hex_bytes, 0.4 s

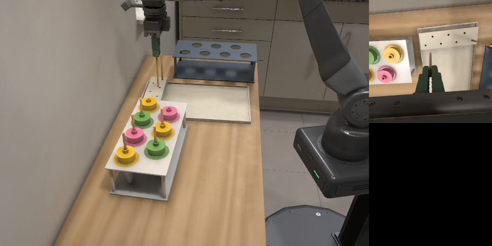R -93 506 1057, -1 100 1, 13 0 99, 4. Base. Camera 737, 0 60 80, 100 1 0

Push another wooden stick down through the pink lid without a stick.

6833DD6D1800800800FEF800800800
